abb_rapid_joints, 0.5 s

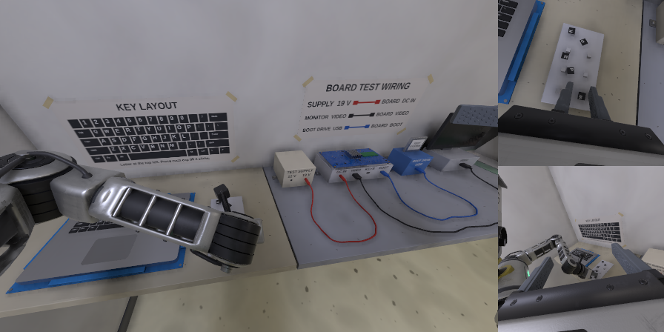R joints 17 45 68 143 -53 88 16, 228 -251 382, 62 78 -7, 78 -62 -11, 110. L joints 87 10 -105 119 -134 92 114, 387 -14 48, 59 0 -81, 0 -100 0, 30. Torso joints 396. Base. Camera 127 -14 436, 81 -12 -57, -15 -99 0
T_ROB_R: MoveAbsJ [16.5,44.7,68.5,143.5,-53.0,88.5,15.5], vmax, fine, tool0;
T_ROB_R: g_MoveTo 110.0;
T_ROB_L: MoveAbsJ [87.2,10.0,-104.9,119.4,-133.5,92.4,113.9], vmax, fine, tool0;
T_ROB_L: g_MoveTo 30.0;
Set_torso [395.6];
Set_base [0.0,0.0,0.0];

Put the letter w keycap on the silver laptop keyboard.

T_ROB_R: MoveAbsJ [16.5,44.6,68.5,143.5,-52.9,88.5,15.5], vmax, fine, tool0;
T_ROB_L: MoveAbsJ [86.5,8.5,-105.0,118.4,-134.0,92.5,114.4], vmax, fine, tool0;
